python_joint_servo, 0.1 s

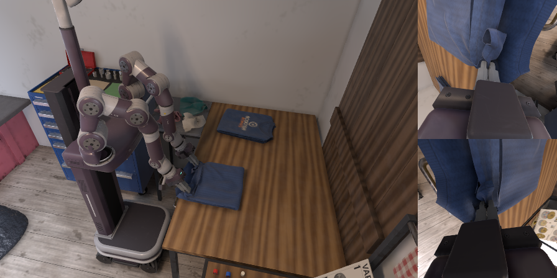R joints -23 12 89 74 -154 34 87, 417 -97 832, 61 0 -79, 79 0 61, 7. L joints -21 12 90 74 -157 34 87, 416 103 830, 61 0 -79, -79 0 -61, 6. Torso joints 762. Base. Camera 649 -920 1865, -12 76 -64, 98 19 3
right.servo_j([-0.401, 0.209, 1.553, 1.300, -2.689, 0.588, 1.511])
right.gripper.move(0.007)
left.servo_j([-0.372, 0.208, 1.571, 1.292, -2.741, 0.594, 1.527])
left.gripper.move(0.006)
torso.move(0.762)
base.move(0.000, 0.000, 0.000)

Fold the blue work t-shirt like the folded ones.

right.servo_j([-0.400, 0.211, 1.552, 1.298, -2.688, 0.587, 1.510])
left.servo_j([-0.370, 0.222, 1.570, 1.279, -2.743, 0.595, 1.528])
left.gripper.move(0.007)
